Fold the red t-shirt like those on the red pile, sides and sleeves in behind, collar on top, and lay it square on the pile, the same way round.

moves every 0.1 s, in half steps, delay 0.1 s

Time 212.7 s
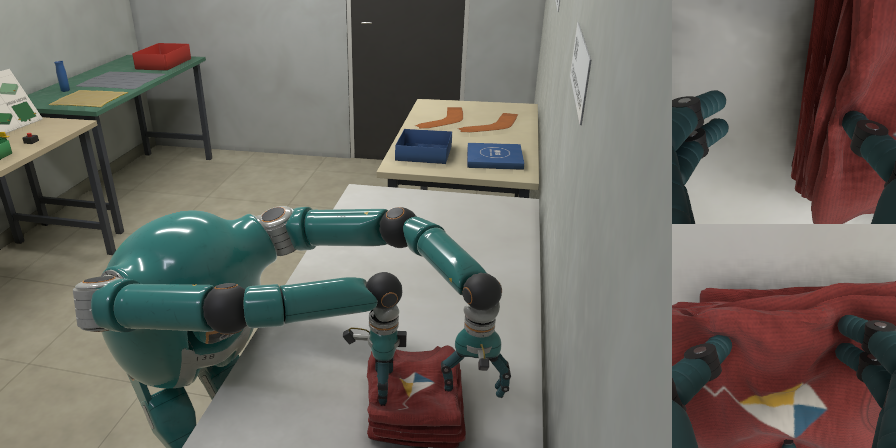C528 R513733499500600500512500599079t500451645i512547646m488548647e439675489 L560735497500600500401500511086t500553645i512450647m488449647e527675564

hold
R498504499i500500501
hold
Lt500499501
hold
hold
Lt500498500
Rt500499500
hold
Lt500498500
hold
hold
hold
Rm500498501
Lt500498500
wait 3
Rm500499500
hold
Rt500500501
hold
hold
Rm500499499
hold
Rt500499499
Rm500499500
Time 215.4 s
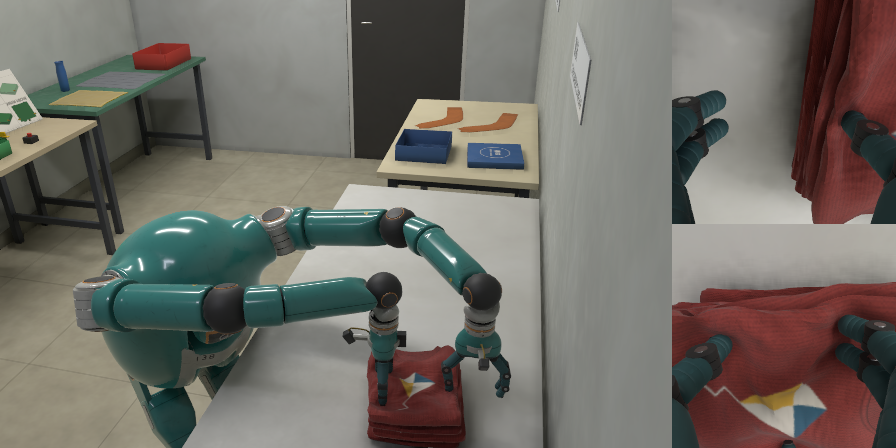C528 R513733499500600500512500599079t500451646i512547647m488548646e439674489 L560735497500600500401500511086t500552646i512450647m488449647e527675564

hold
hold
Rm500499501
Ri500501500
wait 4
Rt500500501
hold
L502502501
L506502500
L509502499
Rt500500499 L509502499
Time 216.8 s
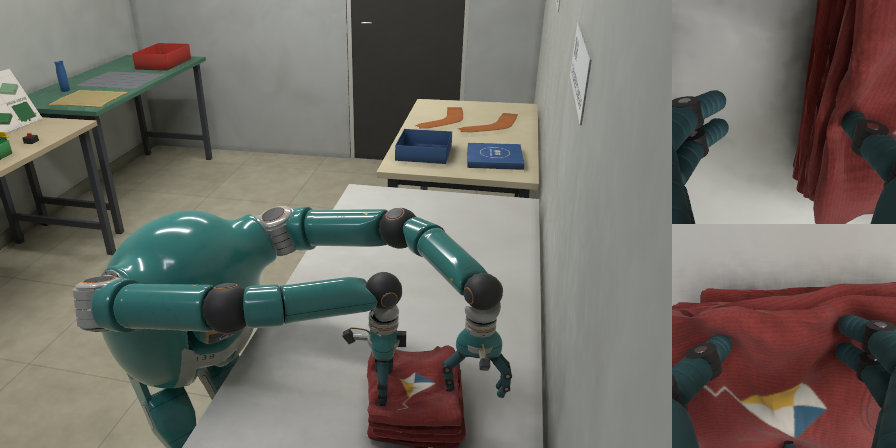C528 R513733499500600500512500599079t500451646i512548647m488548647e439674489 L561735497500600500401500511086t500552646i512450647m488449647e527675564

L509502499
L511502499
Ri500500501m500498500 L511502499
L511504497t500497500
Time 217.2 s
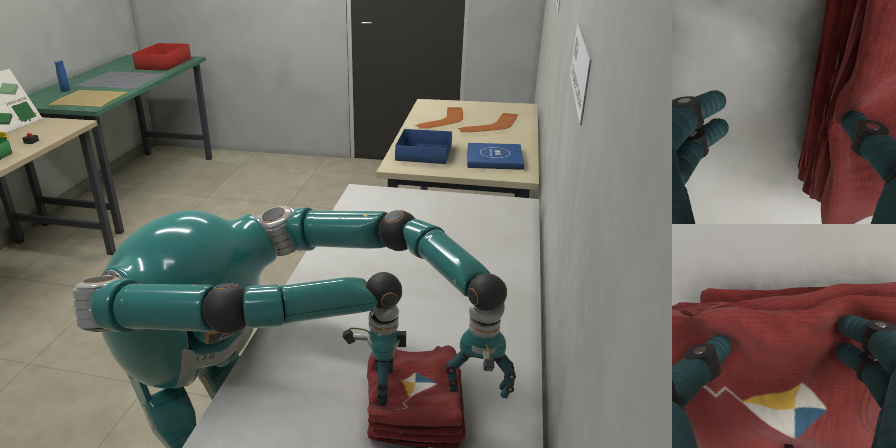C528 R513733499500600500512500599079t500451645i512548647m488548647e439674489 L563735497500600500401500511086t500552645i512450647m488449647e527676563

L509502499
L504502499
Ri500500499
hold
Rm500499500
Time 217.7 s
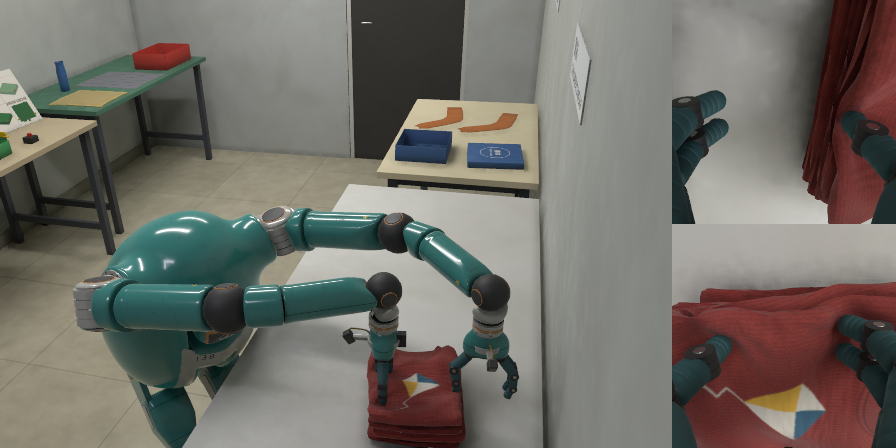C528 R513733499500600500512500599079t500451645i512547647m488547647e439675489 L564735497500600500401500511086t500552645i512450647m488449647e526677561

R498500499 L502496501
R498486499 L502482501
R498470499t500499501 L501468498
R498458499 L499458497
R497454501m500501500 L497452501t500500501
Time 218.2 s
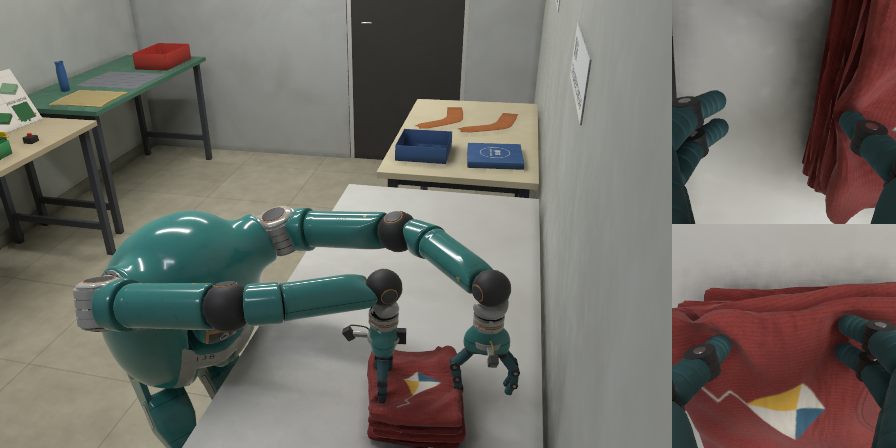C528 R513730499500600500512500599079t500451645i512548646m488547647e439673490 L564732497500600500401500511084t500551645i512450647m488449647e526675561

R491452503t500501500 L492448506t500501500
R482450505 L487448508t500502500
R475450505 L482446509
R470454507 L480448510e497466516
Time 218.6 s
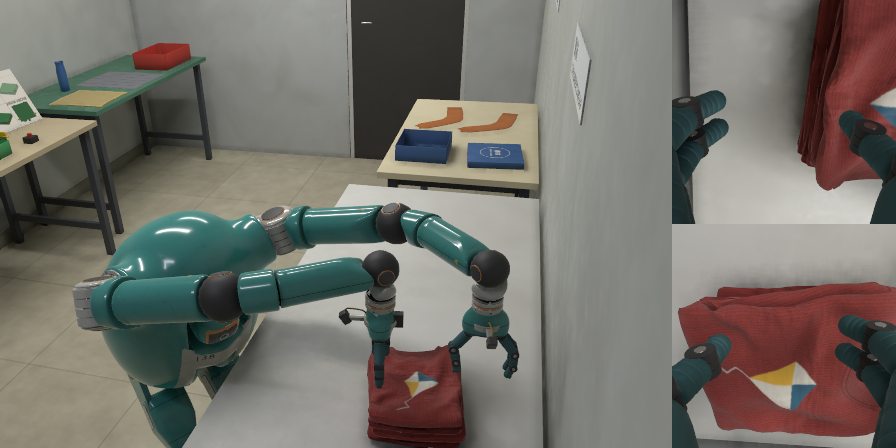C528 R511720499500600500512500599079t500451646i512548646m488547647e437667489 L563721498500600500401500511084t500551646i512450647m488449647e525670562

R468458509 L479450514
R465462510500500500500 L476454516
R463468511 L474460515
R463472511 L472462514
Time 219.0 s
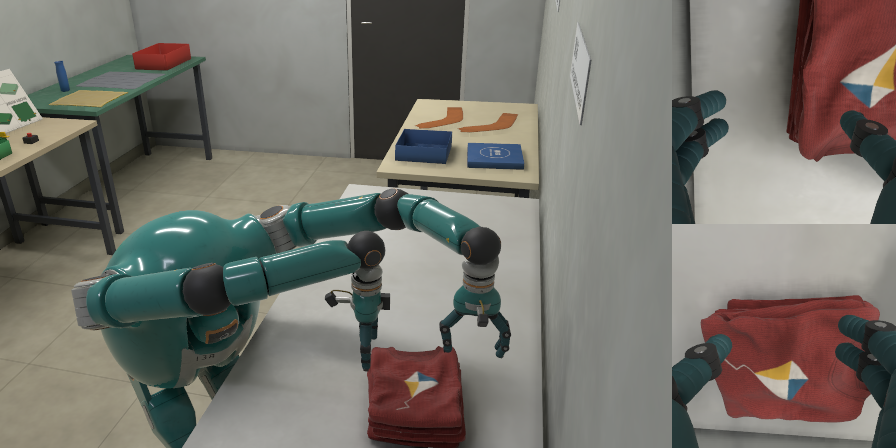C528 R504711502500600500512500599079t500451646i512548646m488548647e432660485 L558710501500600500401501511085t500552646i512450647m488449647e525663566

R465478510 L474468515
R470484507 L479476512
R484490505 L489486507
R496498501500500500500
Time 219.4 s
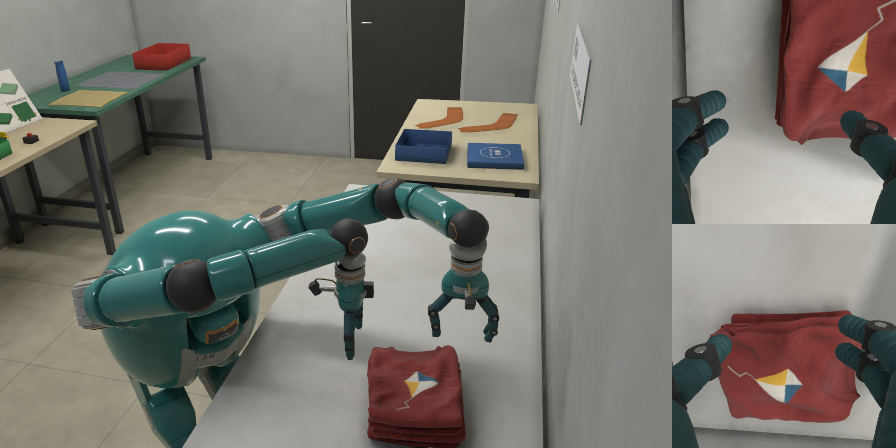C528 R497706504500600500512500599079t500451646i512548646m488548647e427655480 L553703504501600500401501511085t500552646i512450647m488449647e525659571

hold
hold
R499496502t500494500i500506500m500506500 L495496496t500506500i500494500m500494500
R497490501t500485500i500514500m500514500 L492490493t500515500i500485500m500486500
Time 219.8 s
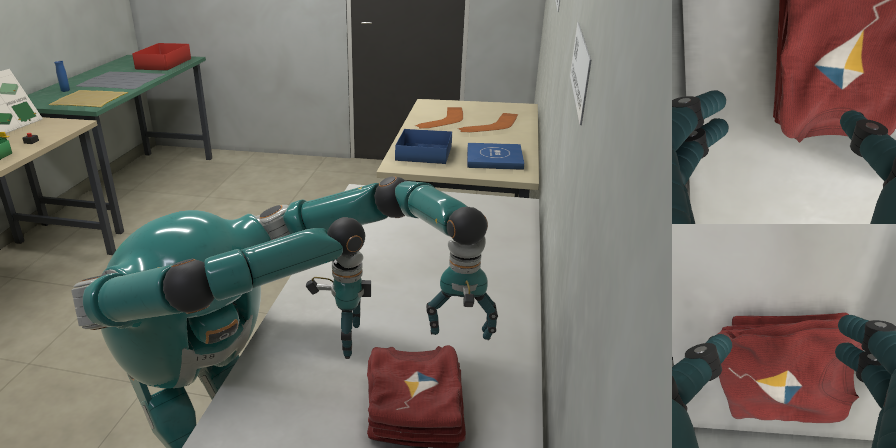C528 R496705504500600500512500599079t500451646i512548646m488548647e426655479 L553702504500600500401500511085t500552646i512450647m488449647e525659572

R496486501t500478500i500519501m500522500 L490484491t500522499i500481500m500481500
R494486500t500482500i500520500m500520500 L490484491t500516500i500487500m500487500
R494486500 L489482488t500507500i500490499m500490499
R494484500t500494500 L487480488t500504500m500495500
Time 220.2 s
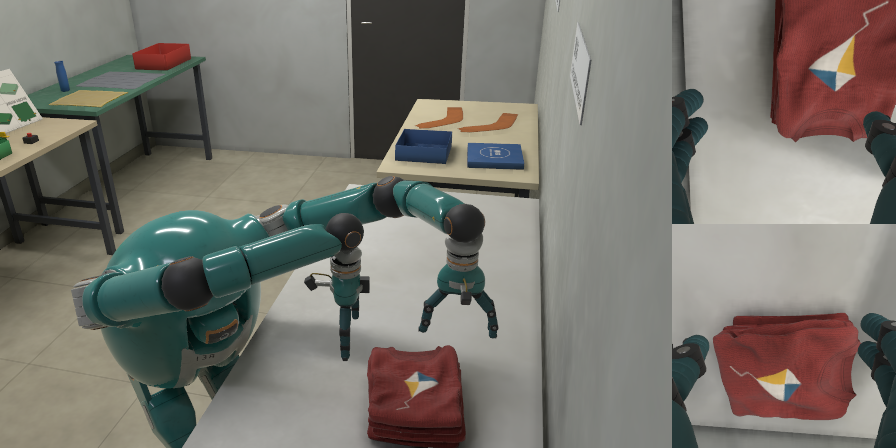C528 R495703504500600500512500599121t500431646i512568647m488569647e426653480 L551700502500600500401500511124t500572645i512431647m488431647e524658570

R494482500t500496499i500502500m500501500 L485478487t500501500
R492482500t500498499 L487476488
R492482500 L486476485
R491482501 L486476485
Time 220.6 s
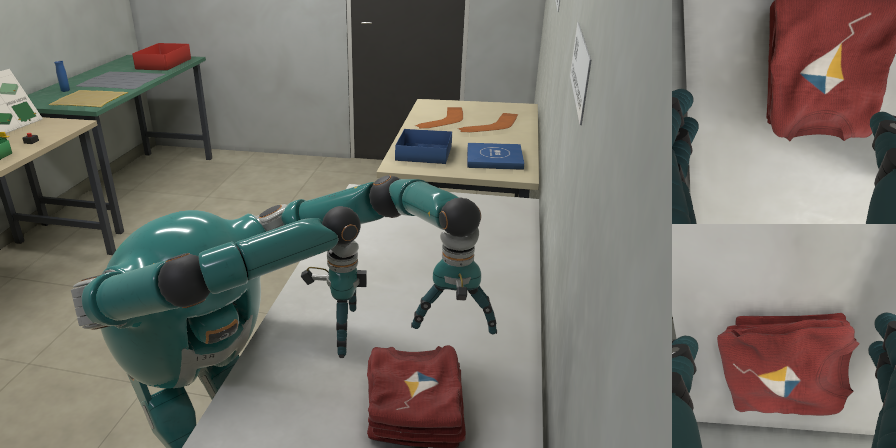C528 R494699504500600500512500599126t500425646i512574647m488574647e424652479 L548695499500600500401500511126t500575646i512426646m488426647e522656566

R491482501 L485476487
R493482502 L485478487
R494482500 L486478485
R494482500 L487480488
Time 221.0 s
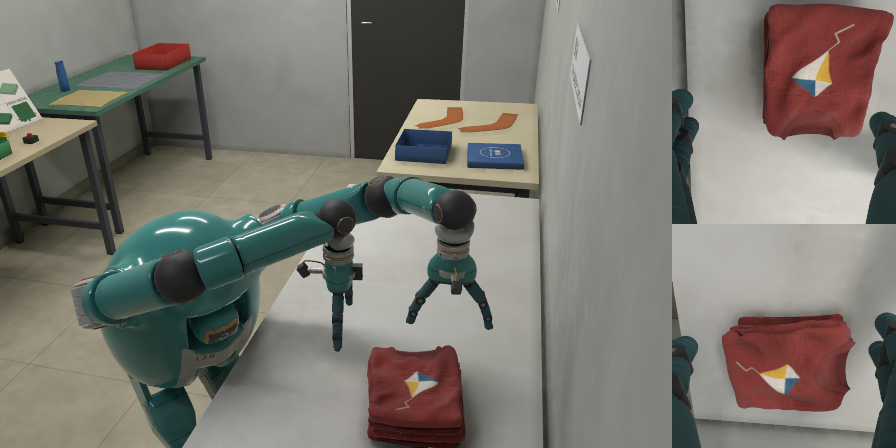C528 R492695505500600500512500599126t500425645i512574647m488574647e423650479 L545690496500600500401500511126t500575646i512426646m488426647e518654562

R494484500 L488480490
R494486500 L488482490
R494488500 L490484491
R496490501 L492488491
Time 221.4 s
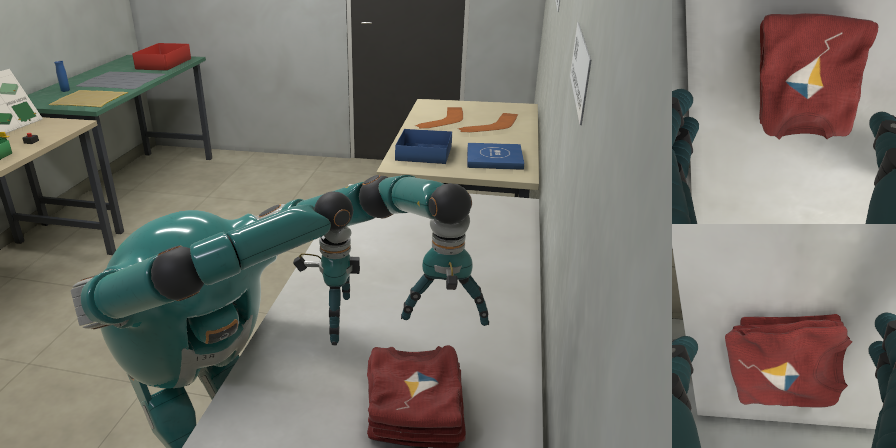C528 R490692505500600500512500599126t500425645i512574647m488574647e422648480 L542685494500600500401500511126t500575646i512426646m488426647e515652559

hold
hold
L500500500
hold
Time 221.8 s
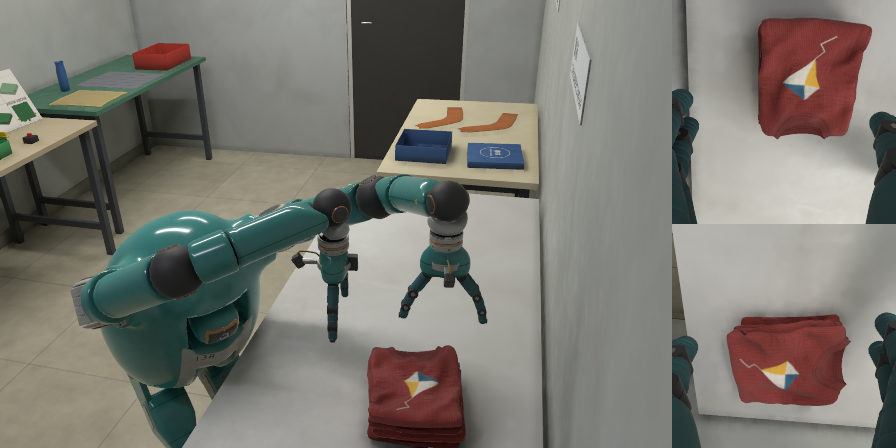C528 R490690505500600501512499599126t500425645i512574647m488574647e422647480 L541684493500600500401500511126t500575646i512426646m488426647e514652557

hold
hold
hold
hold
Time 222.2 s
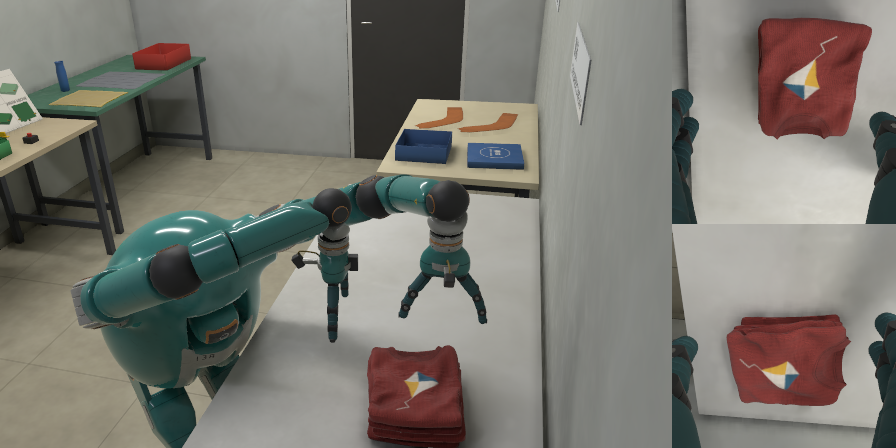C528 R490690505500600500512500599126t500425645i512574647m488574647e422647480 L541684493500600500401500511126t500575646i512426646m488426647e514652557

hold
hold
hold
hold
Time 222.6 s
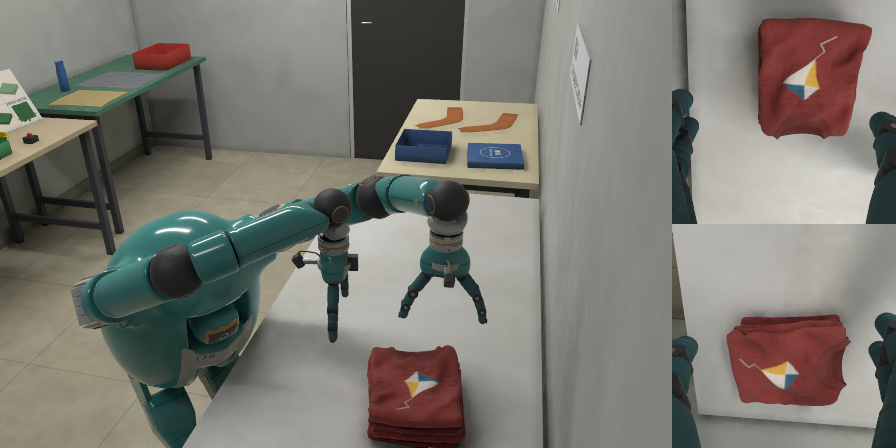C528 R490690505500600500512500599126t500425645i512574647m488574647e422647480 L541684493500600500401500511126t500575646i512426646m488426647e514652557

done
